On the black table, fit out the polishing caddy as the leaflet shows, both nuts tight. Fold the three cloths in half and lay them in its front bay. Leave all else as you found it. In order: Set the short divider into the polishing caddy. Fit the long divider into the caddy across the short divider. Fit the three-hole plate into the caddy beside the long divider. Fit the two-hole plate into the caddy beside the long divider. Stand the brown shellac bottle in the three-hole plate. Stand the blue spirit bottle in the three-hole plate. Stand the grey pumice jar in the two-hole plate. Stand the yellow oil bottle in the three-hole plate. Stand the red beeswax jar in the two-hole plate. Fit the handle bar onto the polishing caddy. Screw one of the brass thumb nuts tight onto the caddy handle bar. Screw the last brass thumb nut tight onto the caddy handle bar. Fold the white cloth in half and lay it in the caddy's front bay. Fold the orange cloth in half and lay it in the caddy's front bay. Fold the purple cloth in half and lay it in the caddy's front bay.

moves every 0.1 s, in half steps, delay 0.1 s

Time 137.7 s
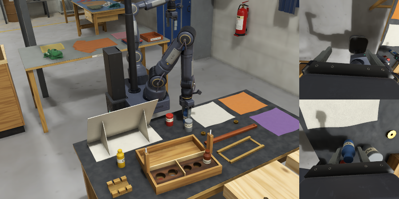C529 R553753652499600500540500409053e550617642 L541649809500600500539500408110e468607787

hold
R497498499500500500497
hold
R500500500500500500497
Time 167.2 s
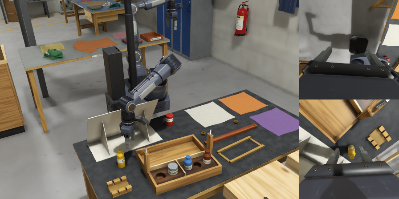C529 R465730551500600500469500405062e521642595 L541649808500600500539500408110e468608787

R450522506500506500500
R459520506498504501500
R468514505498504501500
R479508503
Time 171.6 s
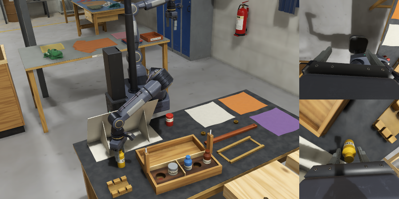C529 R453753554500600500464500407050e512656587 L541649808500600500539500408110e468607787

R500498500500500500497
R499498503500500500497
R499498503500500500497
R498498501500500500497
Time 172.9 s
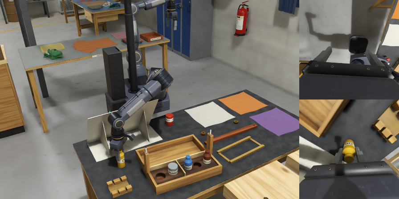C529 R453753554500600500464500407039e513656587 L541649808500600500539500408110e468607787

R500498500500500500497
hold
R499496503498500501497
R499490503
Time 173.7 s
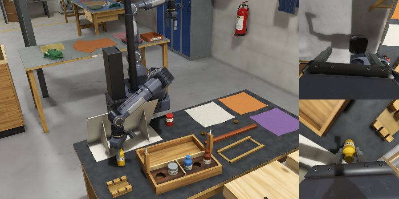C529 R453749553500600500464500407039e513654588 L541649808500600500539500408110e468607787

R502438503
R508436502
R528444504502496499500
R553454508502488499500
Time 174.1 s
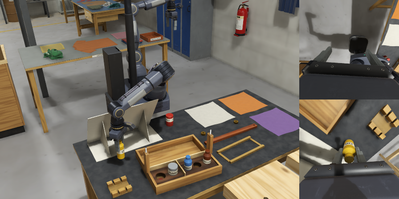C529 R456735554500600500465500406039e516645592 L541649808500600500539500408110e468607787

R577464512500482500500e552456537
R590470514500480500500e556454543
R594474514500478500500e552454548
R596476513500478500500e546454550
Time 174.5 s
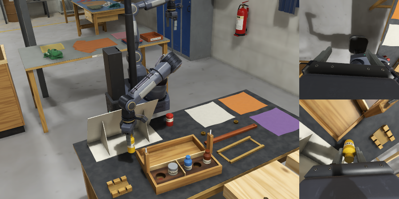C529 R474728556500600500479500402039e527635601 L541649808500600500539500408110e468607787

R595482511500478500500e539460549
R597488510500480500500
R598494509500480500500
R600494508501478497500
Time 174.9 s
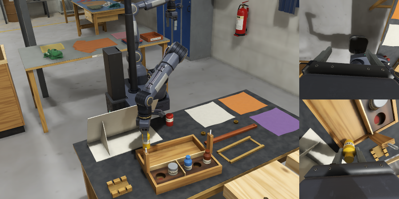C529 R494726558499600500494500400039e535627612 L541649808500600500539500408110e468607787

R597496507501478497500
R596496508500478500500
R596496508500478500500
R597494507500478500500
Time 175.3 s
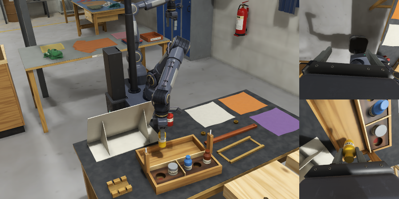C529 R515725559499600500510500401039e538622620 L541649808500600500539500408110e468607787

R597494507502480499500e521494524
R595496504501480497500
R588498492499480498500
R583498472500482500500
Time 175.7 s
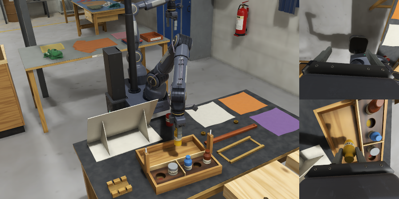C529 R535725559500600500525500403039e542622624 L541649808500600500539500408110e468607787

R571498451500484500500
R562502433500486500500
R553506424500490500500
R540510423
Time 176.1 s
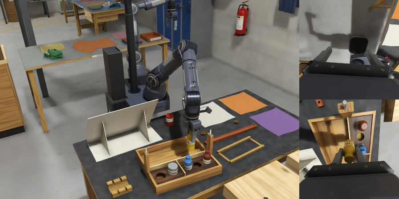C529 R548725549499600500534501406039e548628619 L541649808500600500539500408110e468607787

R527520435499500498500
R513532460
R504540484
R500540496e512526488
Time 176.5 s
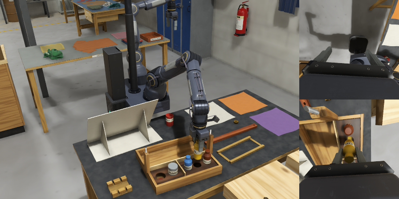C529 R553731537499600501535501406039e551641609 L542649808500600500539500408110e468607787

R498536501
R497528502
R497520502
R497512502
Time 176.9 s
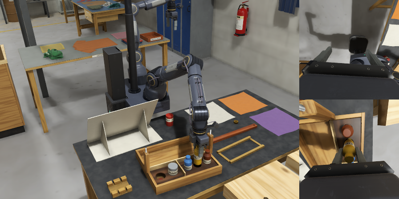C529 R553739537500600500535500406039e553645607 L542649808500600500539500408110e468607787

R498504501
R497500499
hold
hold
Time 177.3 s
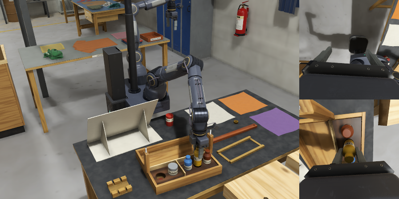C529 R553740537500600500535500406039e553646607 L542649808500600500539500408110e468607787

hold
hold
hold
hold
R497496502
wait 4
R499500503
R499502503
R499504503
R497504502
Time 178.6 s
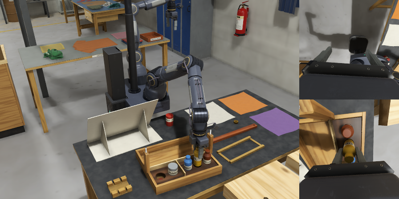C529 R553740537500600500535500406039e553646607 L541649808500600500539500408110e468607787

R497506502
R497506502
R498504501
R498504501
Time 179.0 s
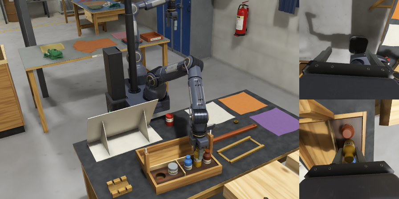C529 R553742537500600500535500406039e553647606 L541649808500600500539500408110e468607787

R498504501
R497506502
R498508501
R498508501
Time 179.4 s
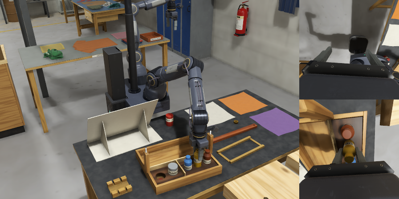C529 R553744537500600500535500406039e554648606 L541649808500600500539500408110e468607787

R498508501
R497510502
R498510501
R498508501
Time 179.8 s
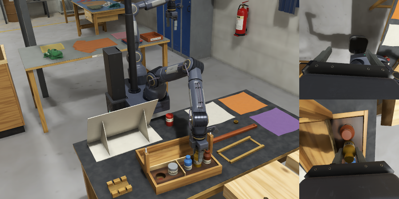C529 R553747537500600500534500406039e554649605 L541649808500600500539500408110e468607787

R498508501
R497508502
R498508501
R498506501
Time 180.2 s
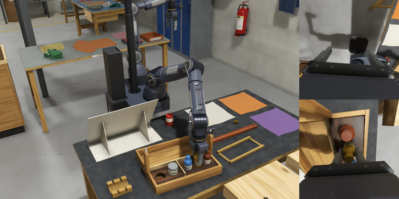C529 R553749537500600500535500406039e554650605 L541649808500600500539500408110e468607787

R498504501
R497502502
R497504502
R498498501
hold
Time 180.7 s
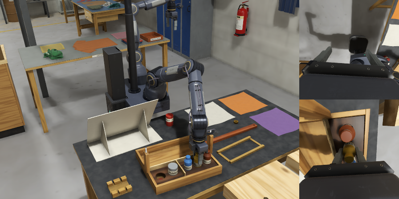C529 R553750537500600500535500406039e554651604 L541649808500600500539500408110e468607787

hold
hold
hold
hold
R497498502500500500515
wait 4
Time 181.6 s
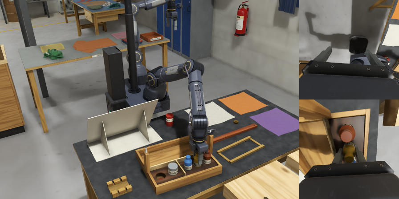C529 R553750537500600500535500406051e554651604 L541649808500600500539500408110e468607787

hold
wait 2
R498492501
R498482501
R498468501
